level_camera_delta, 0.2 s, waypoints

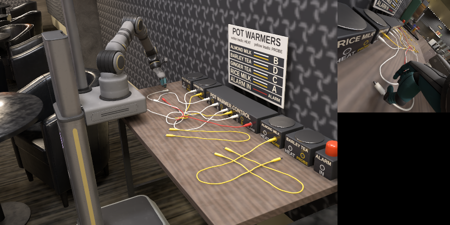R -74 659 1881, 10 99 2, 29 -1 -96, 11, tips 14 22 91, 14 56 92, 5 37 62. Base. Camera 1513, -3 40 92, 100 7 0

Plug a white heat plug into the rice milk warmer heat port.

R503520512501513499501t500500500i500500500m500500500 B500500500
